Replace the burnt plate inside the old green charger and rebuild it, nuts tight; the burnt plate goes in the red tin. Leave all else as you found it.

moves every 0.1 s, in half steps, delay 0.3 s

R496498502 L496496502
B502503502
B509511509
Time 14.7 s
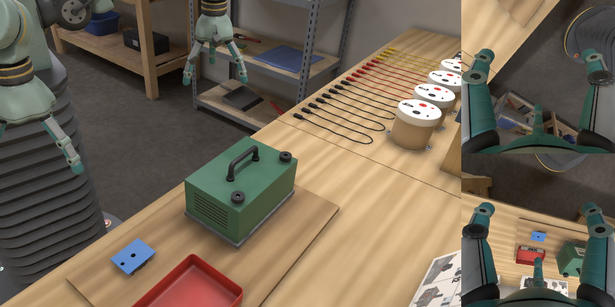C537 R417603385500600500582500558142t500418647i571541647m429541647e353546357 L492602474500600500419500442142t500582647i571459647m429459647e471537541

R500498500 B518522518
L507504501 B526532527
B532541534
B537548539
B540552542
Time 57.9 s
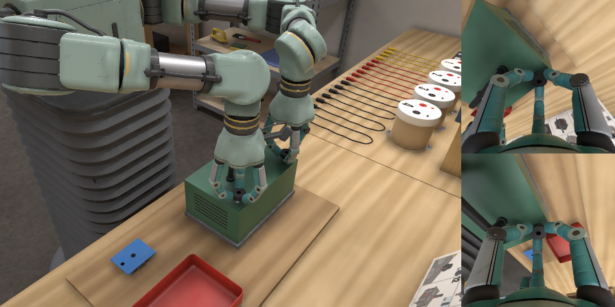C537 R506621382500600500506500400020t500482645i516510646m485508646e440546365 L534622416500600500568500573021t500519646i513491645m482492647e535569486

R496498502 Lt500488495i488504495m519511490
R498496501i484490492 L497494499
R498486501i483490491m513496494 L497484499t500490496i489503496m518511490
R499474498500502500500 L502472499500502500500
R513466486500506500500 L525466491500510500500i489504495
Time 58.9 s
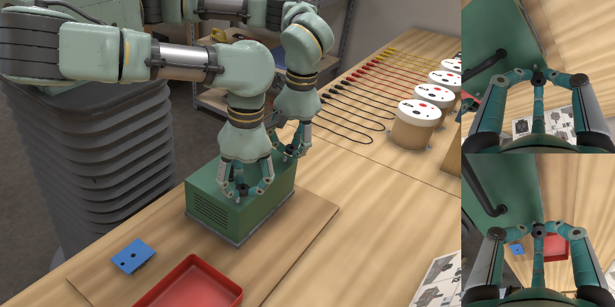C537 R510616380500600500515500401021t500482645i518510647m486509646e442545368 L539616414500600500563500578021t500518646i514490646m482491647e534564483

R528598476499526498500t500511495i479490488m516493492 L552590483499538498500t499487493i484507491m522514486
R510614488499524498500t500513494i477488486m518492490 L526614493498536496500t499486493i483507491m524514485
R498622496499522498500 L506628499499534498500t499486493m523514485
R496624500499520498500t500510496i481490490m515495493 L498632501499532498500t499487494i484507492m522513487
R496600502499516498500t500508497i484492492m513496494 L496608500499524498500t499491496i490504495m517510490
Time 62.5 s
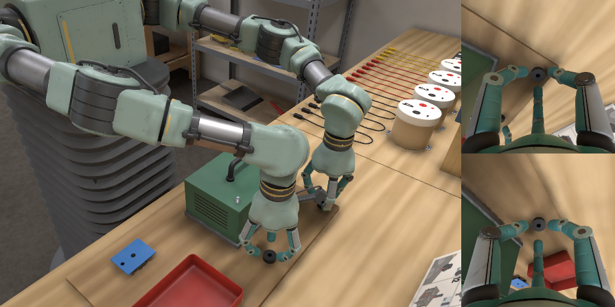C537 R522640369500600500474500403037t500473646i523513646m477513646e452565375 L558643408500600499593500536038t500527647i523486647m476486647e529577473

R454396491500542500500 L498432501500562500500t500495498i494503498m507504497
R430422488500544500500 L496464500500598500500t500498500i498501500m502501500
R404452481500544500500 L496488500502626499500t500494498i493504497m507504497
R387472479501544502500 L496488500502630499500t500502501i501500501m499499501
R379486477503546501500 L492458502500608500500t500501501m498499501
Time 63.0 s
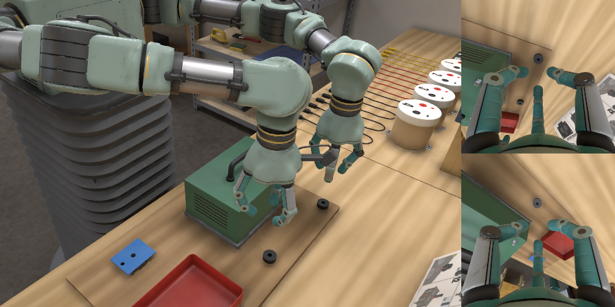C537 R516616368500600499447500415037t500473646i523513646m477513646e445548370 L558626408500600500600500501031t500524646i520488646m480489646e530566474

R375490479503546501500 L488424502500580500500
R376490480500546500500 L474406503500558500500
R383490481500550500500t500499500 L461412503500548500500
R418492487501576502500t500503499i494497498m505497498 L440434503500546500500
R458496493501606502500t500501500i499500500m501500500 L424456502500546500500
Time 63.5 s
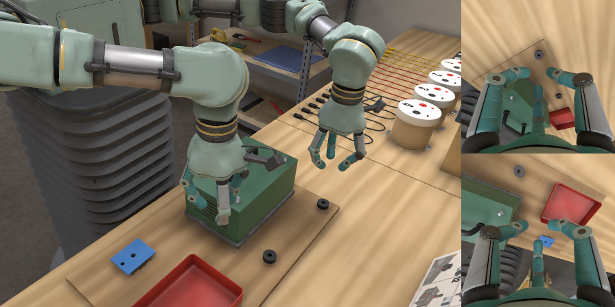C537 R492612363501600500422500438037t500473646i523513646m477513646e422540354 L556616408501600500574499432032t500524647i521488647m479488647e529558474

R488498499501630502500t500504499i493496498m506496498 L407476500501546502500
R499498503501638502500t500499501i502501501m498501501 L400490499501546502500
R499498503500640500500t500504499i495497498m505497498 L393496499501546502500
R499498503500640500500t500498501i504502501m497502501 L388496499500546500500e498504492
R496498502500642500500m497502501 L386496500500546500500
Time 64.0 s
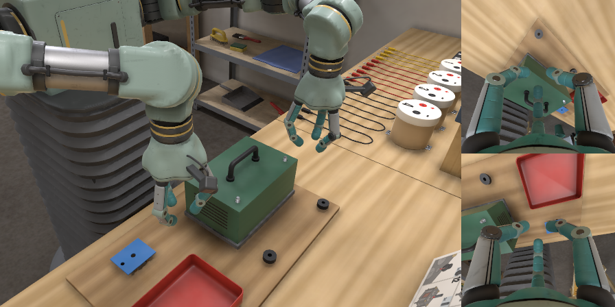C537 R481611361500600500400500498030t500476645i519511645m481511645e412540349 L542607407501600500549500413032t500524647i521488647m479488647e530551477

R496498502500642500500m496502502 L391498500500548500500
R498496501500640500500 L407504500501548502500
R499498503500640500500 L425510499501548502500
R499498503500640500500 L451520501501546502500
R499498503500634500500 L471526502501544502500
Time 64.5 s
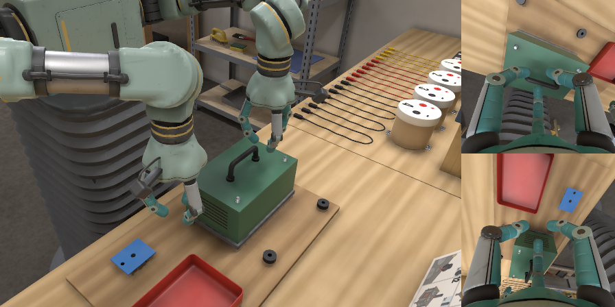C537 R481611361500600500457500590036t500474646i522513646m478513646e412543348 L517607407501600500513500401032t500524647i521488647m479488647e529550476

R499498503500594500500 L488522504500530500500
R499496503500550500500 L496512502
hold
hold
hold
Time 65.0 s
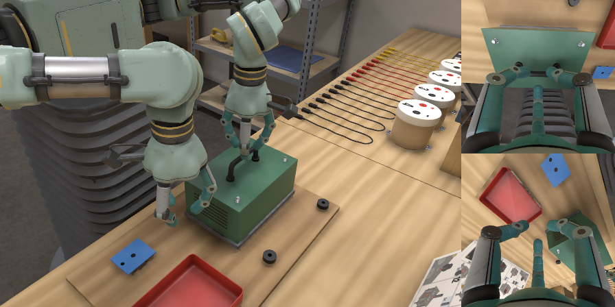C537 R481611361500600500537500593036t500474646i522513646m477513647e412545347 L511612406501600500486500401032t500524647i521488647m479488647e529552474

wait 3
R499498503 L499498503
R502498504 L500500504
hold
R502498504
hold
hold
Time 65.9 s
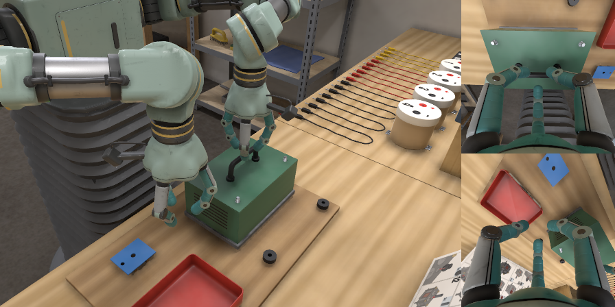C537 R482611361500600500538500593036t500474646i522513646m477513647e413545347 L511612407501600500486500401032t500524647i521488647m479488647e529552475

L499496503
L499500503
L499522503498502501500
L499548503499504503500
L499554503
L498542501500502500500
L498522501
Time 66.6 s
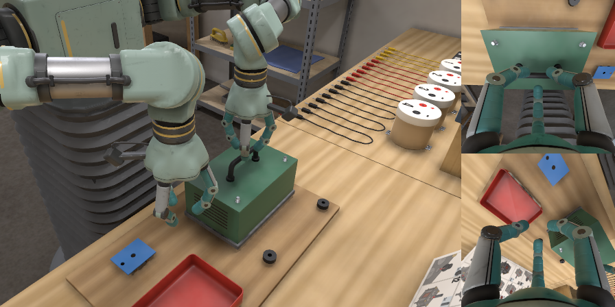C537 R482611361500600500538500593036t500474646i522513646m477513647e413545347 L511614407500600500485500401032t500524647i521488647m479488647e529555475

hold
hold
Lt500496500i497501500m503502500
Lt500495500i496502500m504502500
Lt500494500i496502500m505503500
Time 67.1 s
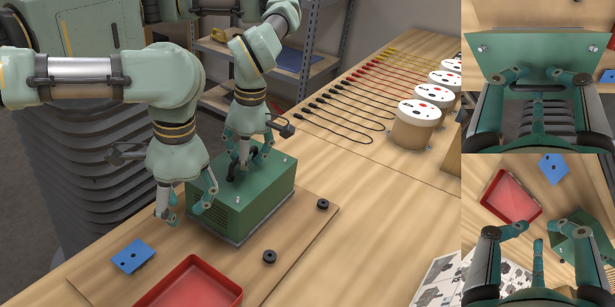C537 R482611361500600500538500593036t500474646i522513646m477513647e413545347 L511621406500600500484500401032t500524647i521488647m479488647e530558474

Lt500494500i496503500m505503500
Lt500495500i496503500m505503500
Lt500495500i496503500m505503500
Lt500495500i495502500m505503500
Lt500495500i495502500m505503500
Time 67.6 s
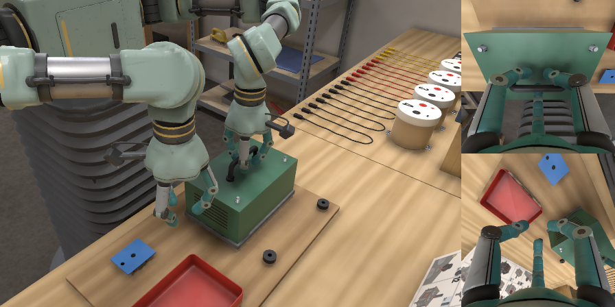C537 R482611361500600500538500593036t500474646i522513646m477513647e413545347 L511621406500600500484500401020t500516647i516491647m484491647e530558474

Lt500494500i495502500m505503500
Lt500494500i495503500m505503500
Lt500495500i495503500m505503500
Li495503500m505503500
Lt500496498i497502498m504503498
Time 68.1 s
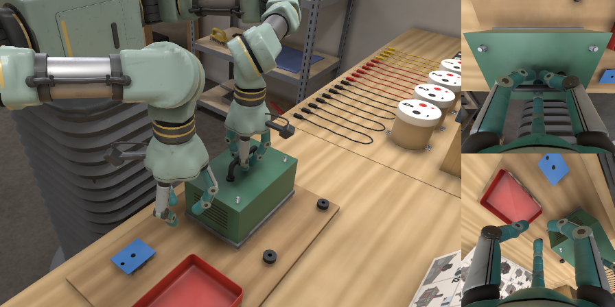C537 R482611361500600500538500593036t500474646i522513646m477513647e413545347 L511621407500600500484500401004t500508647i510494647m491495647e530558474

L499494503t500494497i494504496m507504496
L499488503i495503497
L499482503t500494497i494504497m507504496
L497478504
L497474504t500486493i485509490m516510489
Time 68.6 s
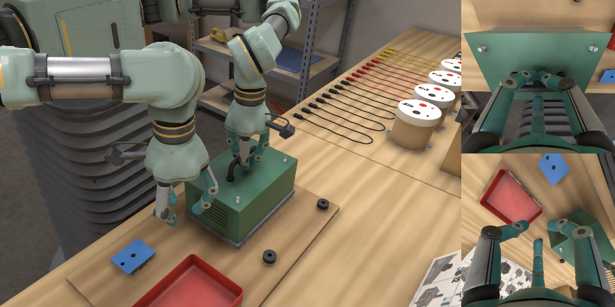C537 R482611361500600500538500593036t500474646i522513646m477513647e413545347 L511621406500600500484500401000t500507648i507496647m494496648e530558474

L498468501t500477486i475515480m526516479
L498448501t500470478i467520468m535521466
L498422501t500469476i465521464m537522462
L497402504t500469476
L499396503
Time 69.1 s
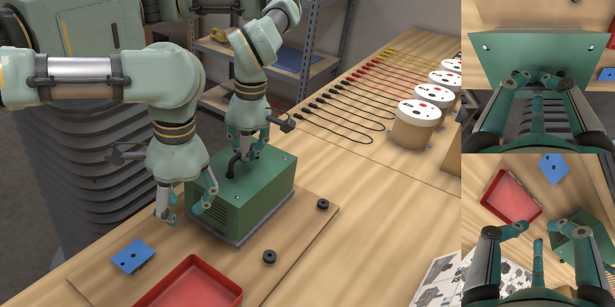C537 R482611361500600500538500593036t500474646i522513646m477513647e413545347 L511617407500600500484500401000t500505647i505496646m494496647e529555475

L497398504
L500398504
L509402516
L522410533
L542438557
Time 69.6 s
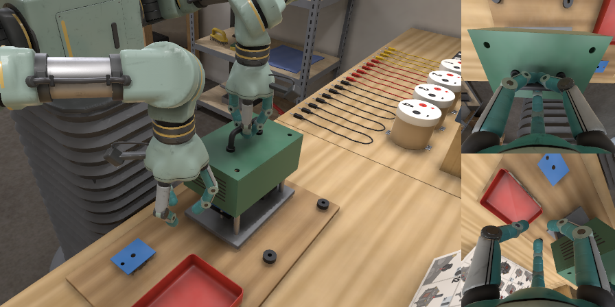C537 R482611361500600500538500593036t500474646i522513646m477513647e413545347 L511598407500600500484500401000t500504646i505496646m495496647e526541476

R501498506499502498500 L557466576
R514498531499514498500 L565488588e529506580
R528500560500530500500 L567494591
R540500583500542500500 L567496591
R542500591500546500500 L566496589
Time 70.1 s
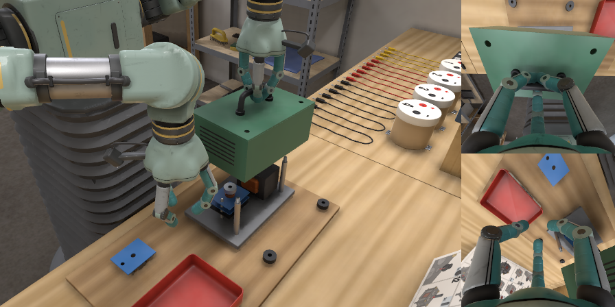C537 R482611361500600500538500592036t500474646i522513646m477513647e413545347 L517584414500600500484500401000t500504646i505496646m495496647e527534484

R542500591500548500500 L566496589
R542502591500548500500 L565494588
R544504590500548500500 L566494589
R545508589499548498500 L565494588
R549516587500548500500 L565496588
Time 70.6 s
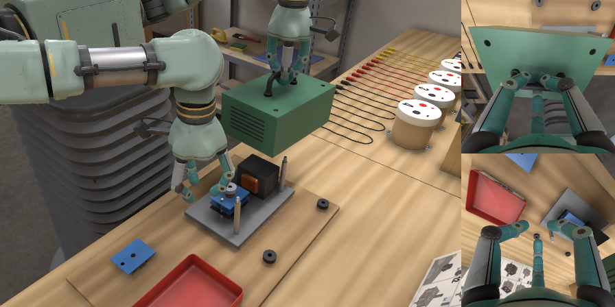C537 R490612378500600500565500576036t500474646i522513646m477513647e426547354 L533585435500600499484499401000t500504646i505496646m495496647e532536507

R551526582500546500500 L564496586
R539532556502534499500 L552494572
R519532531 L537494553
R504524507501506497500 L517492527
R495514498
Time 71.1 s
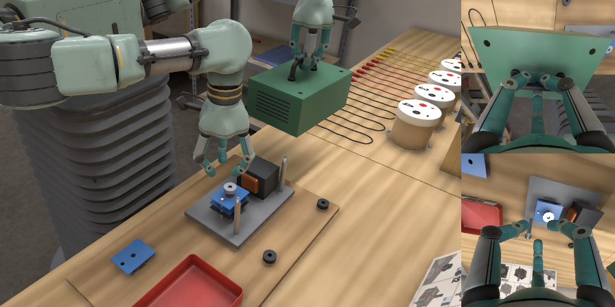C537 R502616397499600499587501549036t500474646i522513646m477513647e441551364 L548585454500600499484499401000t500504646i505495646m495496647e532537523

hold
hold
L498496501
hold
R498498501
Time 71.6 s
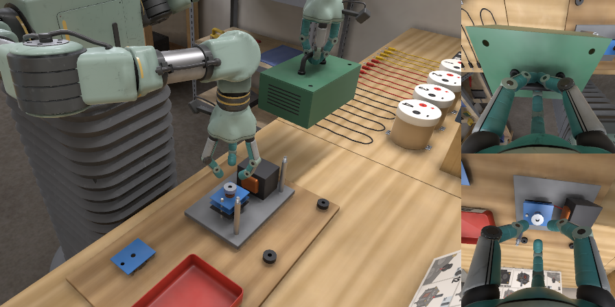C537 R503620399500600500589500545036t500474646i522513646m477513647e441554364 L552584459500600500484500401000t500504646i505495646m495496647e532537526

hold
hold
hold
hold
hold
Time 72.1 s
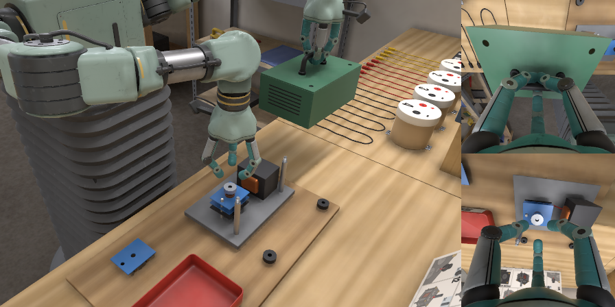C537 R503620399500600500589500545036t500474646i522513646m477513647e442554365 L552585459500600500484500401000t500504646i505495646m495496647e532537526

hold
R495496498 L495494498
L492492498
hold
hold
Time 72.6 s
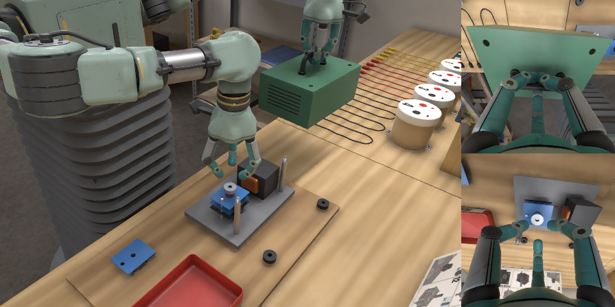C537 R503620399500600500589500545036t500474646i522513646m477513647e442554365 L552585459500600500484500401000t500504646i505495646m495496647e532537526

hold
R496498500
hold
R496506500
R496526500
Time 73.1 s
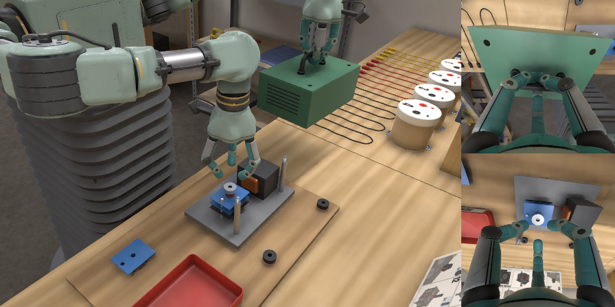C537 R503620399500600500589500545036t500474646i522513646m477513647e441554364 L552584459500600500484500401000t500504646i505495646m495496647e532537526

R496544500
R496556500
R497552499
R497540499
R497524499
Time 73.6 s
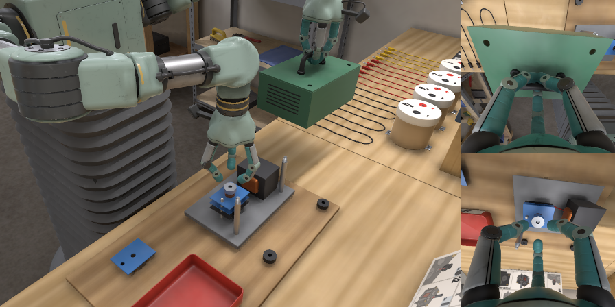C537 R503625399500600500589500545036t500474646i522513646m477513647e442558364 L552584459500600500484500401000t500504646i505495646m495496647e532537526

hold
R496502500
hold
Rt500504500i496498500m505498500
hold
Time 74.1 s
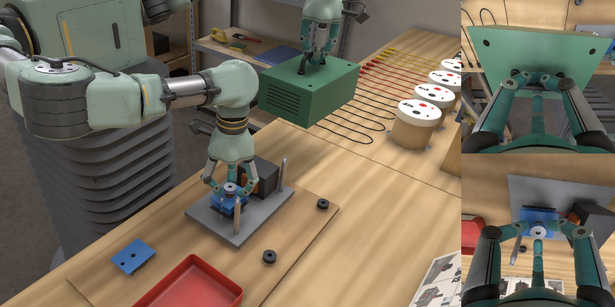C537 R503632399500600500589500545036t500474646i522513646m477513647e442562364 L552584459500600500484500401000t500504646i505495646m495496647e532537526

Rt500504500m505497500
Rt500504500i496498500m505497500
Rt500504500i496498500m504497500
Rt500504500i496498500m501499499
Rt500502499i497498499m504497498
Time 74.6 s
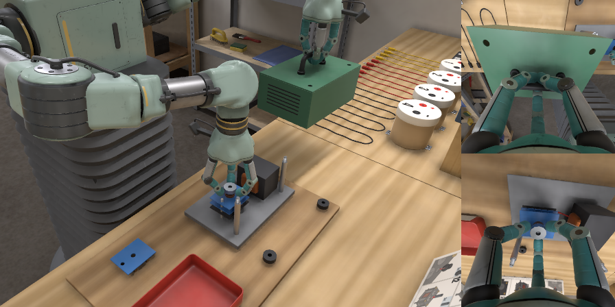C537 R503632399500600500589500545028t500478646i519511646m482511647e442562364 L552584459500600500484500401000t500504646i505495646m495496647e532537526

Rt500508497i490494495m512493494
Rt500511495i486491492m517490492
Rm516491492
R496496502500494500500t500510495m514491492
R496496502500484500500 L496494500
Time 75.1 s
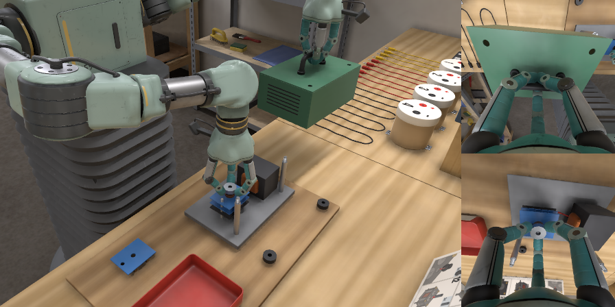C537 R503632399500600500589500545022t500481646i517510646m484510647e442562364 L552584459500600500484500401000t500504646i505495646m495496647e532537526

R496496500500472500500
R496496500500466500500i487492493
R496496500500446500500
R496496500500414500500
R496496500500384500500
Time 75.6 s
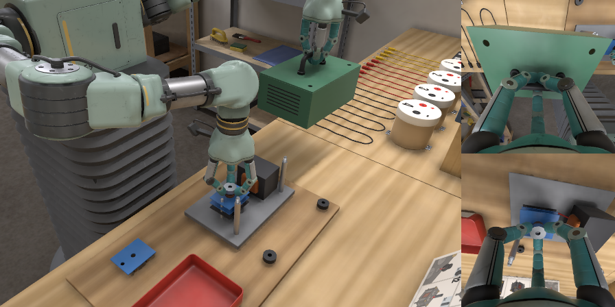C537 R503633399500600500584500554021t500481646i516510646m484509647e442562364 L552584459500600500484500401000t500504646i505495646m495496647e532537526

R496496500500366500500
R497496499500360500500
R497496499500358500500t500512495i487489492m517491491
R497496499500358500500t500513494i485488491m519490490
R497496499500360500500t500515493i482487489m520489488
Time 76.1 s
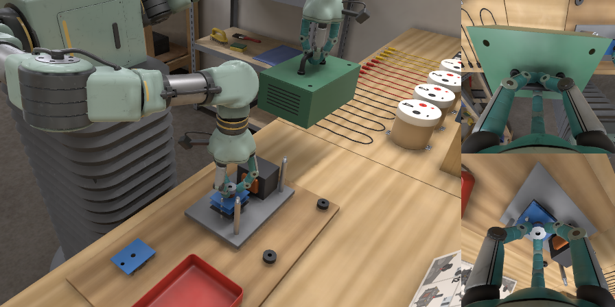C537 R503633399500600500528500596021t500481646i516510646m484509647e443558365 L552584459500600500484500401000t500504646i505495646m495496647e532537526

R497496499500360500500
R496496497500360500500
R496496497499358498500
R497496499499358498500
R497496499500358500500
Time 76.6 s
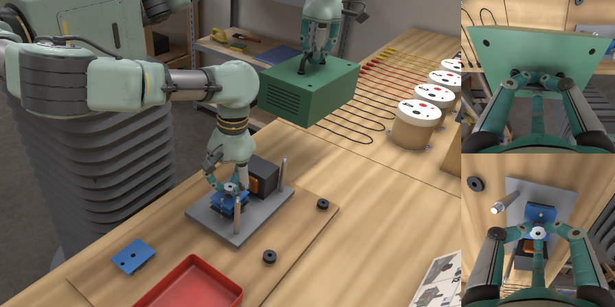C537 R503632399500600500431500572021t500481646i516510646m485509646e443555366 L552584459500600500484500401000t500504646i505495646m495496647e532537526

R497496499500358500500
R499496498500358500500
R497496499500358500500
R497496499500360500500
R497496499500360500500
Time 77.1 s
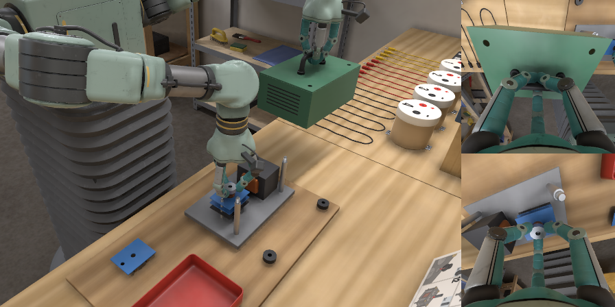C537 R503632399500600500403500477021t500482646i516510646m485509646e443552367 L552584459500600500484500401000t500504646i505495646m495496647e532537526

R498496501502360499500
R498496501502358499500
R498496501500358500500
R498496501499358498500
R498496501499358498500
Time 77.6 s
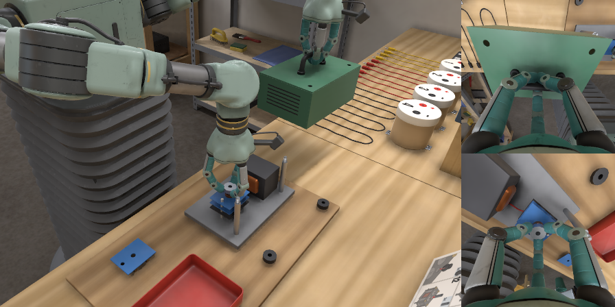C537 R503632399499600500471500404021t500481646i516510646m485509646e444550368 L552584459500600500484500401000t500504646i505495646m495496647e532537526

R498496501500358500500
R498496501500358500500
R496496502500360500500
R496496502500380500500
R496496502500424500500
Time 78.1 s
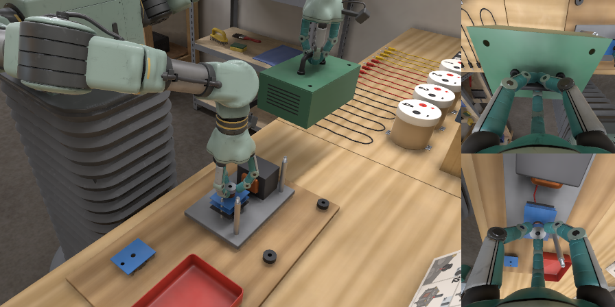C537 R503632398500600500560500420020t500481646i516510646m485509646e444548368 L552584459500600500484500401000t500504646i505495646m495496647e532537526

Rt500515492i483487489
Rt500511495i489490493m514491493
R496496500500498500500m513492493
Rt500511495
hold
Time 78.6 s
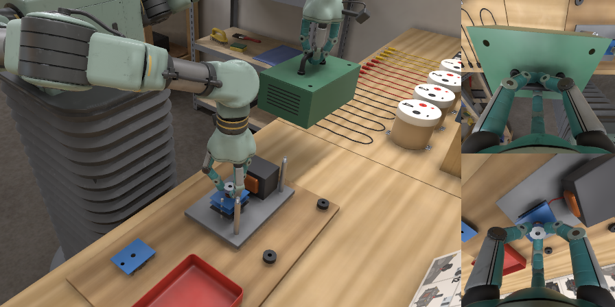C537 R503632399500600500598500483021t500481646i516509646m485509646e444547369 L552584459500600500484500401000t500504646i505495646m495496647e532537526

hold
R496496502500498500500t500506497i494494496m508495496
R496496502500500500500t500501500i499499500m501500500
R496496502502522499500t500499500i501501500m499501500
R496498500502550499500t500498500i502501500m498501500
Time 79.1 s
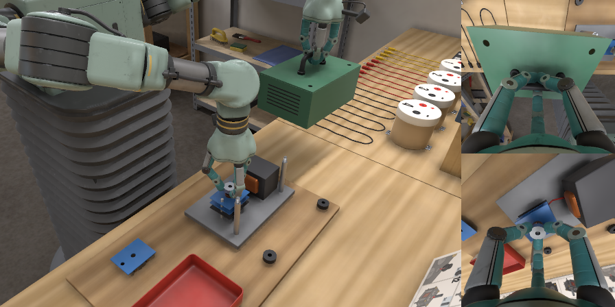C537 R503632399500600499599500483021t500481646i516509646m484509647e444547369 L552584459500600500484500401000t500504646i505495646m495496647e532537526

R496498500502588499500t500496500i503502500m497501500
R496498500500616500500t500495500i504502500m495502499
R497498499500634500500i504502500m495503499
R497498499500638500500m497502500
R497498499500640500500
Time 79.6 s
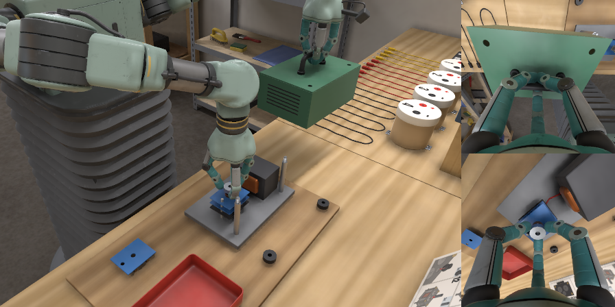C537 R503632399500600500588500453029t500477647i519511646m481511647e444548369 L552584459500600500484500401000t500504646i505495646m495496647e532537526

R496496500500640500500
R496496500499642498500
R496498500499642498500
R496498500500642500500
R497498499500640500500
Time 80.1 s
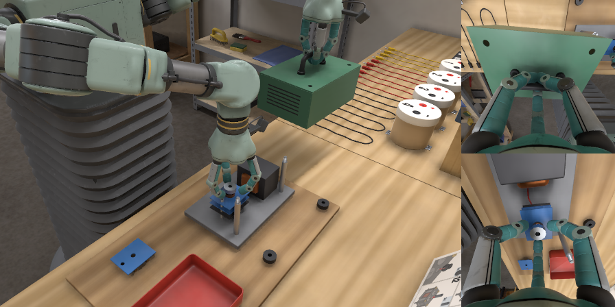C537 R503632399500600500506500400036t500474647i522513646m477513647e444549368 L552584459500600500484500401000t500504646i505495646m495496647e532537526

R497496499500640500500
R497496499500640500500
R496498500499642498500
R496498500500642500500
R496498500500642500500
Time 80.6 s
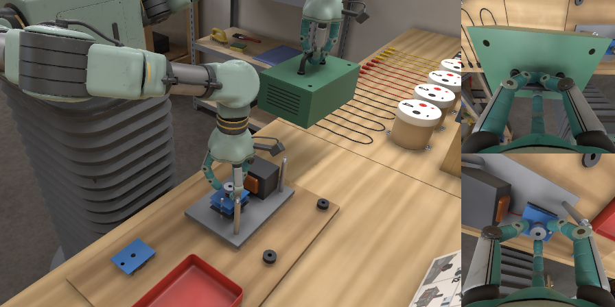C537 R503632399500600500417500445036t500474647i522513646m477513647e443551367 L552584459500600500484500401000t500504646i505495646m495496647e532537526

R498496501500640500500
R497498499499640498500
R496498500500640500500
R496498500500642500500
R496498502500642500500
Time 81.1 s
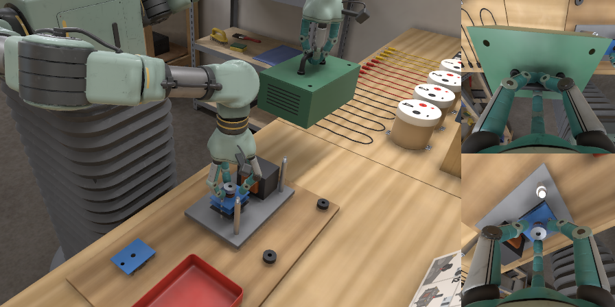C537 R503632399500600500410500545036t500474647i522513646m477513647e443554366 L552584459500600500484500401000t500504646i505495646m495496647e532537526

R497496499499642498500
R496496500499640498500
R496498500500640500500
R496498502500640500500t500504500i497498500m504497500
R497498499500642500500t500505500i496498500m505497500
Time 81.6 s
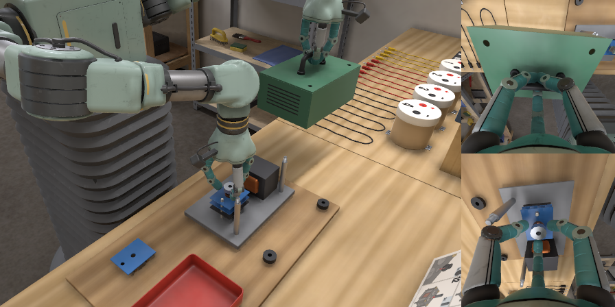C537 R503632399500600500494500600036t500474647i522513646m477513647e443557365 L552584459500600500484500401000t500504646i505495646m495496647e532537526

R497498499500634500500t500505500m505497499
R497498499502596499500t500505500i496498500m505497499
R496496500499548498500t500505500i496498500m505497500
R496496500500482500500t500501500i496498500
R496496502500430500500t500504498i496497498m504498498
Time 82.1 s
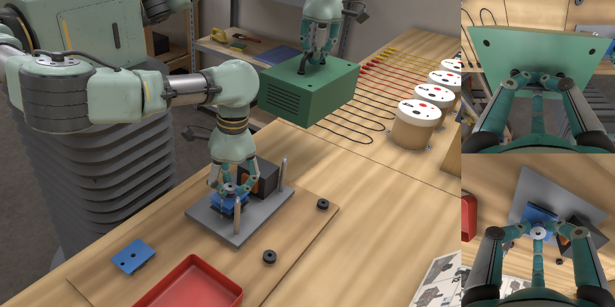C537 R503632399499600500582501558026t500479647i519511646m482510647e442562364 L552584459500600500484500401000t500504646i505495646m495496647e532537526

R496498502500390500500t500510495i488493493m512493492
R496498500500370500500t500516493i482488489m519490488
R496496500500362500500t500516492i482487489m520490488
R496496500500360500500
R496496500500360500500
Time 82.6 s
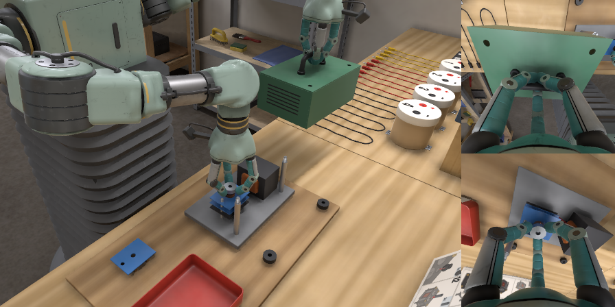C537 R503632399500600500561500579022t500481646i516511646m484509646e443560364 L552584459500600500484500401000t500504646i505495646m495496647e532537526

R496496500500358500500i484486489
R496496500500358500500
R497496499500358500500
R497496499500360500500
R497496499500360500500
